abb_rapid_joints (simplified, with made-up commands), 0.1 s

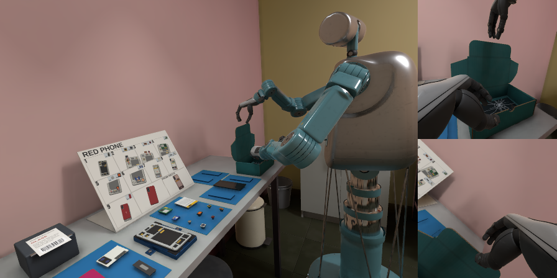R joints 69 7 -58 99 13 -99 59, 564 -4 277, 26 0 -97, 97 -1 26, 32, tips 15 23 125, 21 70 126, 4 70 126. L joints 33 50 -67 114 -1 -19 102, 433 69 89, 8 -75 -65, -98 8 -21, 32, tips 15 -23 124, 21 -70 125, 4 -70 126. Torso joints 341. Base. Camera 10 1122 433, 57 -80 -19, -82 -56 -9
T_ROB_R: MoveAbsJ [68.5,7.3,-57.8,99.0,13.0,-98.9,59.4], v10, fine, tool0;
T_ROB_R: g_MoveTo 31.9;
T_ROB_R: Set_thumb [15.2,23.5,124.5];
T_ROB_R: Set_index [21.0,70.5,125.7];
T_ROB_R: Set_middle [4.2,70.2,125.6];
T_ROB_L: MoveAbsJ [33.0,50.3,-66.6,113.6,-0.6,-18.8,102.1], v10, fine, tool0;
T_ROB_L: g_MoveTo 32.0;
T_ROB_L: Set_thumb [15.3,-23.2,124.3];
T_ROB_L: Set_index [20.7,-70.2,125.3];
T_ROB_L: Set_middle [4.5,-70.1,125.6];
Set_torso [340.9];
Set_base [0.0,0.0,0.0];

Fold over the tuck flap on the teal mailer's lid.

T_ROB_R: MoveAbsJ [68.2,7.4,-57.9,99.1,12.9,-98.6,59.5], v20, fine, tool0;
T_ROB_R: g_MoveTo 24.6;
T_ROB_R: Set_thumb [15.2,28.4,124.5];
T_ROB_R: Set_index [21.0,65.5,125.7];
T_ROB_R: Set_middle [4.2,65.8,125.6];
T_ROB_L: MoveAbsJ [32.8,49.8,-66.6,113.0,-0.8,-18.6,102.0], v30, fine, tool0;
T_ROB_L: g_MoveTo 26.4;
T_ROB_L: Set_thumb [15.4,-26.7,124.3];
T_ROB_L: Set_index [20.7,-66.2,125.3];
T_ROB_L: Set_middle [4.4,-65.1,125.7];
Set_base [0.1,0.1,0.0];
